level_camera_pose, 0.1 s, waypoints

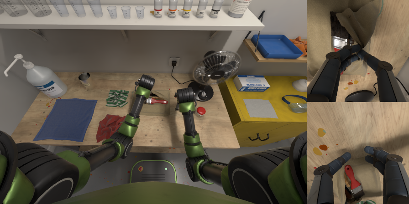R 175 699 403, 0 100 1, -25 1 -97, 29, tips 0 -24 146, 12 22 147, -12 23 146. L -35 692 527, 0 99 16, 1 -16 99, 0, tips 0 8 146, 12 -4 147, -12 -5 147. Base. Head 0 58. Camera 1677, 0 85 53, 100 0 0
R544675351500600501475501403029t500500500i500500500m500500500 L491673382500599516501484599000t500500500i500500500m500500500 B500500500 E500500

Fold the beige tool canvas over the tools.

R544675351500600501476501403030 L492670389500599512501488599000t500482491i500514493m500513495 E498500
